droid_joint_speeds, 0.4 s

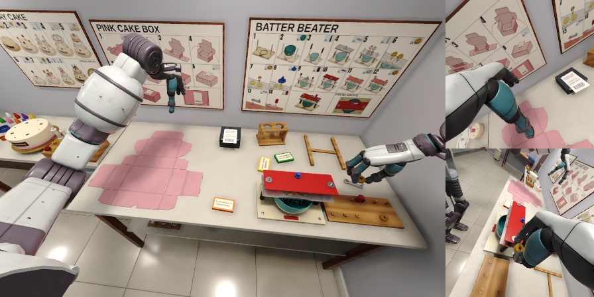R joints 18 73 -12 108 105 -74 -60, 494 -427 247, 1 -1 -100, 21 98 -1, 20, tips 21 37 153, 34 77 155, 9 78 155. L joints 53 39 -26 103 39 -92 28, 743 286 348, 0 0 -100, -100 0 0, 119, tips 21 13 152, 30 -130 154, 6 -130 154. Torso joints 568. Base. Camera 106 9 748, 68 8 -73, 12 -99 0

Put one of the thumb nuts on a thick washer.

[0.42, -0.37, -0.34, 0.26, -0.34, -0.16, 0.40, 0.96, 0.000, 0.000, 0.000, 0.000, 0.000, 0.000, 0.000, 0.000, 0.000, 0.00, 0.00, 0.00, 0.00, 0.00, 0.00, 0.00, 0.00, 0.000, 0.000, 0.000, 0.000, 0.000, 0.000, 0.000, 0.000, 0.000, 0.000, 0.000, 0.000, 0.000]
